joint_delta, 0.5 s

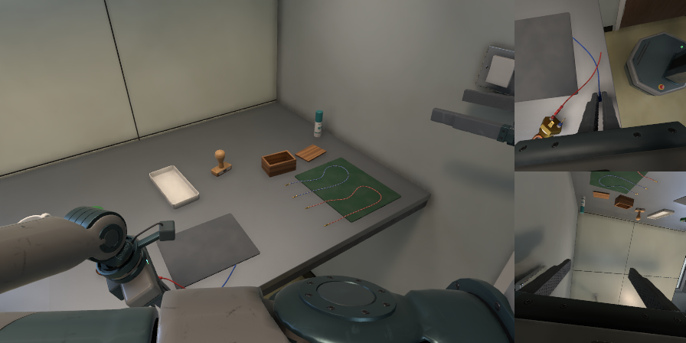R joints 34 9 -9 129 -133 73 -4, 642 -40 312, 68 73 -7, -73 68 0, 128. L joints 60 107 -87 130 91 -49 -34, 329 491 15, 19 -26 -95, -81 -59 0, 8. Torso joints 728. Camera -44 280 609, 81 10 -57, 11 -99 -2

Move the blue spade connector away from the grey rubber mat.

L524497583537519417596492
